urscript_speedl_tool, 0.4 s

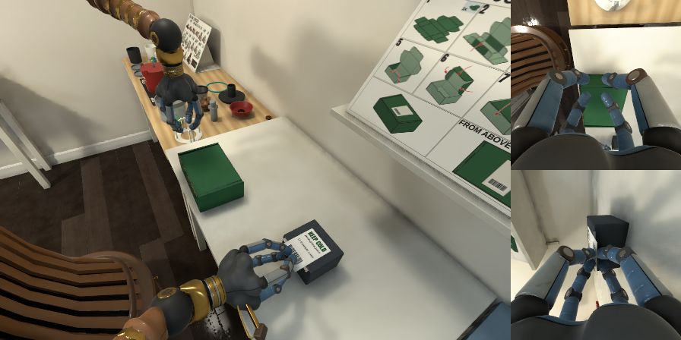R 97 574 279, 85 21 49, -48 69 54, 13, tips 0 -15 179, 15 0 179, 0 17 179, -14 0 179. L -236 487 729, 0 100 0, 29 0 96, 39, tips 0 30 179, 30 0 179, 0 -29 179, -29 0 179. Base. Camera 651, 2 70 72, 100 -3 0

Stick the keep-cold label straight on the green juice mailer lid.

speedl(in_tool([0.000, 0.000, 0.000, 0.00, 0.00, 0.00]), a=5) # right
rq_move(255) # right
set_thumb([0.000, 0.005, -0.002]) # right
set_index([-0.012, 0.000, -0.003]) # right
set_middle([0.000, -0.013, -0.001]) # right
set_ring([0.005, 0.000, 0.000]) # right
speedl(in_tool([0.000, 0.000, 0.000, 0.00, 0.00, 0.00]), a=5) # left
rq_move(204) # left
set_thumb([0.000, 0.000, 0.000]) # left
set_index([0.000, 0.000, 0.000]) # left
set_middle([0.000, 0.000, 0.000]) # left
set_ring([0.000, 0.000, 0.000]) # left
set_base([0.000, 0.000, 0.000])
